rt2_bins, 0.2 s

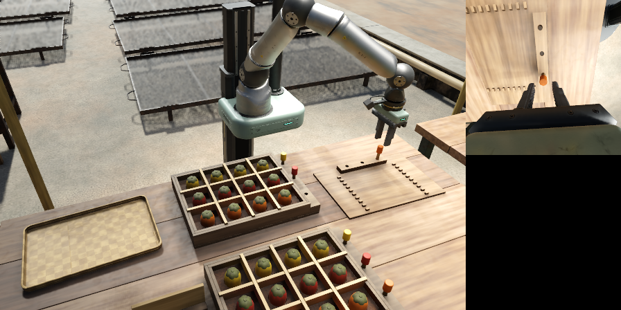R 513 261 108, 0 0 -100, -100 2 0, 36. Base. Camera 1298 -570 802, -75 29 -59, 36 93 -1

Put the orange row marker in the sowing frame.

0 128 128 127 128 128 128 173 128 128 128
